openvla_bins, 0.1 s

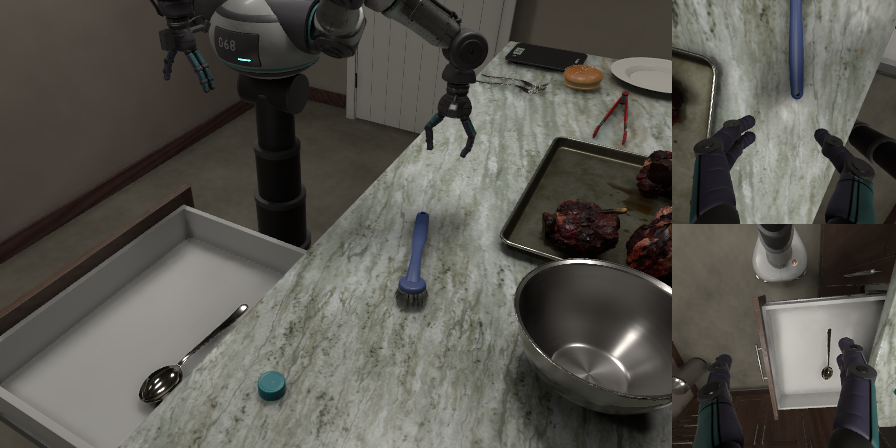R -269 -260 1021, 0 80 59, 87 30 -40, 83, tips 0 -50 96, 8 49 97, -8 49 97. L 199 -135 998, -6 89 46, -94 -21 28, 49, tips 0 31 96, 8 -29 97, -8 -29 97. Camera 632, 0 -80 -60

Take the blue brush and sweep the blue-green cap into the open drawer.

128 128 128 128 128 128 255 128 128 128 128 128 128 128 128 128 121 143 126 123 123 126 132 128 125 128 128 132 127 128 132 127
